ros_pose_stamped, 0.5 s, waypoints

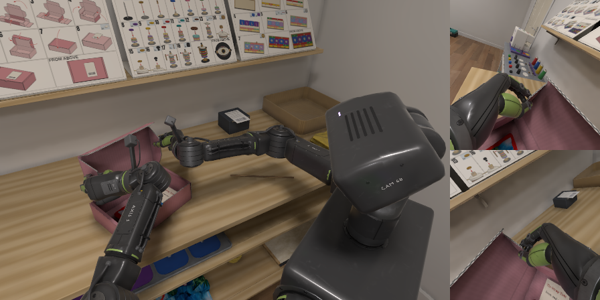R 679 -113 940, 85 25 -46, 29 -96 0, 0, tips 17 41 124, 24 57 127, 6 55 125, -10 43 56, -22 42 51. L 679 119 937, 86 -24 -46, -27 -96 0, 1, tips 19 -39 124, 26 -56 127, 7 -54 125, -10 -43 56, -22 -42 51. Base. Camera 27 387 1466, 49 -66 -57, -79 -61 2
right_pose: {position: {x: 0.6792, y: -0.1125, z: 0.9398}, orientation: {x: -0.844, y: -0.123, z: -0.516, w: 0.075}}
right_gripper: {position: 0.0000}
right_thumb: {thumb_x: 0.0170, thumb_y: 0.0411, thumb_z: 0.1240}
right_index: {index_x: 0.0236, index_y: 0.0572, index_z: 0.1272}
right_middle: {middle_x: 0.0061, middle_y: 0.0550, middle_z: 0.1247}
right_ring: {ring_x: -0.0103, ring_y: 0.0430, ring_z: 0.0561}
right_little: {little_x: -0.0221, little_y: 0.0416, little_z: 0.0506}
left_pose: {position: {x: 0.6795, y: 0.1185, z: 0.9373}, orientation: {x: 0.847, y: -0.117, z: 0.514, w: 0.069}}
left_gripper: {position: 0.0006}
left_thumb: {thumb_x: 0.0187, thumb_y: -0.0393, thumb_z: 0.1235}
left_index: {index_x: 0.0256, index_y: -0.0561, index_z: 0.1269}
left_middle: {middle_x: 0.0067, middle_y: -0.0537, middle_z: 0.1247}
left_ring: {ring_x: -0.0098, ring_y: -0.0429, ring_z: 0.0555}
left_little: {little_x: -0.0221, little_y: -0.0422, little_z: 0.0506}
base: {forward: 0.0000, left: 0.0000, turn_left: 0.000}

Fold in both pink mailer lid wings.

right_pose: {position: {x: 0.6751, y: -0.1032, z: 0.9354}, orientation: {x: -0.843, y: -0.138, z: -0.512, w: 0.090}}
right_thumb: {thumb_x: 0.0139, thumb_y: 0.0571, thumb_z: 0.1170}
right_index: {index_x: 0.0206, index_y: 0.0393, index_z: 0.1202}
right_middle: {middle_x: 0.0060, middle_y: 0.0471, middle_z: 0.1208}
right_ring: {ring_x: -0.0107, ring_y: 0.0424, ring_z: 0.0558}
right_little: {little_x: -0.0217, little_y: 0.0417, little_z: 0.0505}
left_pose: {position: {x: 0.6748, y: 0.1094, z: 0.9342}, orientation: {x: 0.846, y: -0.135, z: 0.509, w: 0.080}}
left_gripper: {position: 0.0000}
left_thumb: {thumb_x: 0.0153, thumb_y: -0.0543, thumb_z: 0.1176}
left_index: {index_x: 0.0206, index_y: -0.0396, index_z: 0.1207}
left_middle: {middle_x: 0.0056, middle_y: -0.0466, middle_z: 0.1218}
left_ring: {ring_x: -0.0099, ring_y: -0.0431, ring_z: 0.0552}
left_little: {little_x: -0.0217, little_y: -0.0423, little_z: 0.0508}
base: {forward: 0.0002, left: 0.0000, turn_left: 0.000}
